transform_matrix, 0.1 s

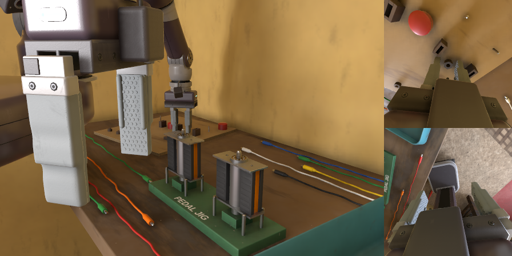R 331 -112 211, 0 0 -100, 0 -100 0, 94. L 137 655 26, 1 -1 -100, 100 5 1, 32. Base. Camera 470 -338 304, -28 93 -25, 96 29 -1
right matrix: 1.000 0.000 -0.001 0.331 0.000 -1.000 -0.002 -0.112 -0.001 0.002 -1.000 0.211; gripper: 0.094
left matrix: -0.052 0.999 0.006 0.137 0.999 0.052 -0.005 0.655 -0.006 0.006 -1.000 0.026; gripper: 0.032
base: 0.000 0.000 0.000

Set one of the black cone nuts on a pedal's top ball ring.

right matrix: 1.000 0.000 -0.002 0.331 0.000 -1.000 -0.001 -0.112 -0.002 0.001 -1.000 0.211
left matrix: -0.052 0.999 0.006 0.137 0.999 0.052 -0.006 0.655 -0.007 0.006 -1.000 0.024
